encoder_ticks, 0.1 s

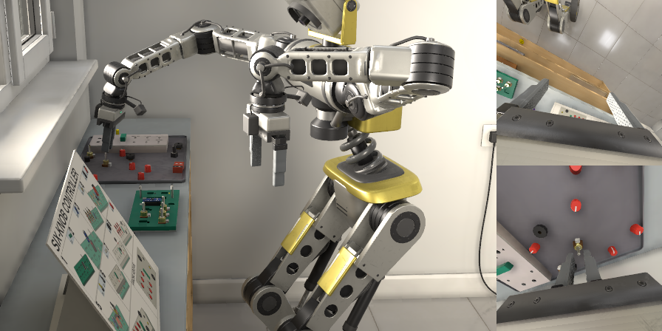R joints 100 62 -116 82 -91 66 -132, 510 -432 65, 18 -9 -98, 47 88 1, 19. L joints -14 113 26 126 114 -86 43, 321 311 223, 0 0 -100, 0 100 0, 110. Torso joints 316. Base. Camera 830 1588 710, -33 -89 -33, -94 34 1
3186,2759,726,2981,1009,2794,550,19,1889,3329,2346,3479,3345,1073,2535,110,316,0,0,2048

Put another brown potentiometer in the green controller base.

3185,2758,727,2978,1009,2792,547,19,1888,3330,2346,3478,3345,1073,2536,110,316,0,0,2048
